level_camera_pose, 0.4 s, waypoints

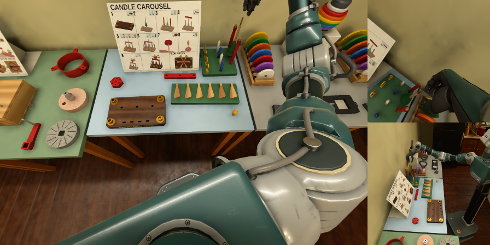R 268 355 678, 0 100 -2, -9 2 100, 18, tips 15 30 125, 21 64 125, 4 63 126, -12 64 122, -28 66 109. Base. Camera 1447, 0 91 41, 100 0 0
R567589420500600498491502600018t500500500i500500500m500500500r500500500l500500500 B500500500

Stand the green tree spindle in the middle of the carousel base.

R565592425500600499493501600018
